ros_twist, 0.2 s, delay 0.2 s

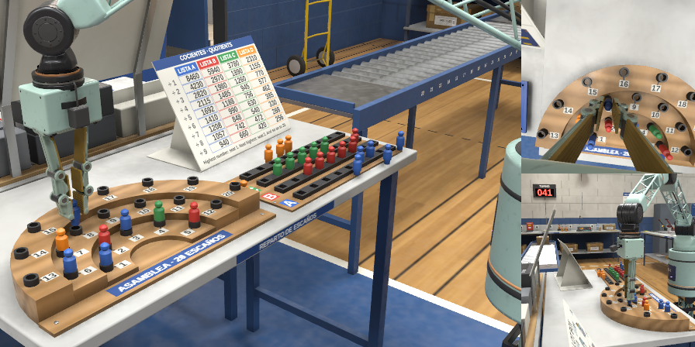R 714 724 938, 0 0 -100, 0 -100 0, 20. Base. Camera -308 1374 1487, 59 -71 -39, -76 -64 0

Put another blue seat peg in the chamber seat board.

twist: {linear: {x: -0.001, y: 0.001, z: -0.021}, angular: {x: 0.00, y: 0.00, z: 0.00}}
gripper: {position: 0.011}
cmd_vel: {linear: {x: 0.000, y: 0.000}, angular: {z: 0.00}}
